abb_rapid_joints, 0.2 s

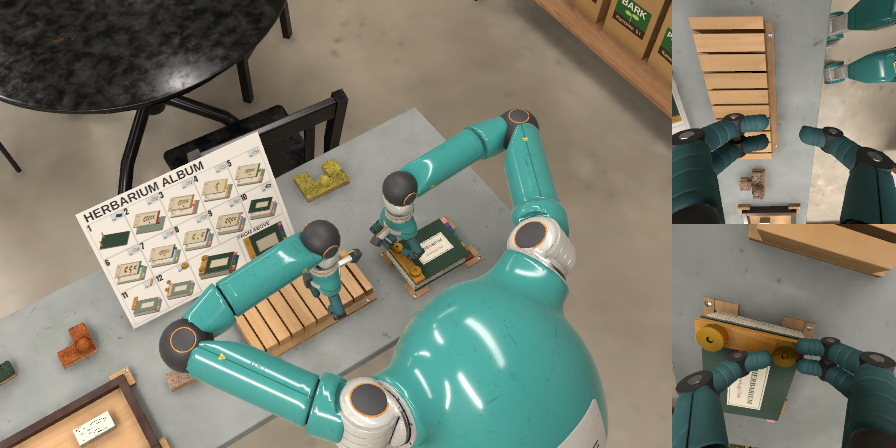R joints 84 67 -60 131 -96 93 -103, 375 -172 46, -1 -1 -100, 100 9 -1, 24, tips 0 -22 129, 12 20 130, -12 20 131. L joints 111 55 -64 129 -77 94 -96, 346 74 154, -1 0 -100, -97 26 1, 30, tips 0 24 130, 12 -23 130, -12 -23 131. Torso joints 410. Base. Camera -264 577 1620, 42 -37 -83, -69 -72 -3
T_ROB_R: MoveAbsJ [84.4,67.2,-59.8,131.3,-95.6,92.5,-102.6], vmax, fine, tool0;
T_ROB_R: g_MoveTo 24.4;
T_ROB_R: Set_thumb [0.0,-21.5,129.0];
T_ROB_R: Set_index [11.5,19.9,130.4];
T_ROB_R: Set_middle [-11.5,20.0,131.1];
T_ROB_L: MoveAbsJ [110.5,54.9,-64.0,128.8,-77.2,94.1,-95.6], vmax, fine, tool0;
T_ROB_L: g_MoveTo 29.6;
T_ROB_L: Set_thumb [0.0,23.9,129.8];
T_ROB_L: Set_index [11.5,-22.6,130.1];
T_ROB_L: Set_middle [-11.5,-22.8,130.7];
Set_torso [410.0];
Set_base [0.0,0.0,0.0];

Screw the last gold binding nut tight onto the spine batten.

T_ROB_R: MoveAbsJ [84.9,67.3,-60.4,131.6,-95.8,92.3,-129.3], vmax, fine, tool0;
T_ROB_R: Set_thumb [0.0,-21.4,129.0];
T_ROB_R: Set_index [11.5,20.0,130.4];
T_ROB_R: Set_middle [-11.5,20.1,131.0];
T_ROB_L: g_MoveTo 29.9;
T_ROB_L: Set_index [11.5,-22.7,130.0];
T_ROB_L: Set_middle [-11.5,-22.9,130.6];
